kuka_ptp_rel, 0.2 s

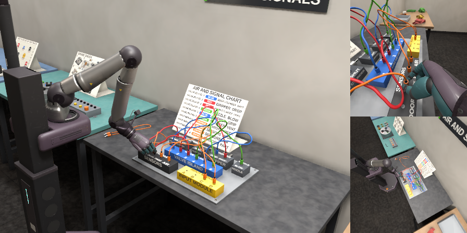R joints 41 61 16 131 32 -67 42, 396 -231 877, 58 -9 -81, -14 -99 2, 0, tips 17 37 124, 17 59 125, 7 45 63, -10 43 56, -22 42 51. Torso joints 785. Base. Camera -660 -1317 1726, 68 61 -40, 67 -74 2

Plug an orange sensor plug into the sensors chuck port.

PTP_REL {A1 -0.04, A2 -0.12, A3 0.04, A4 0.04, A5 0.11, A6 0.05, A7 -0.04}
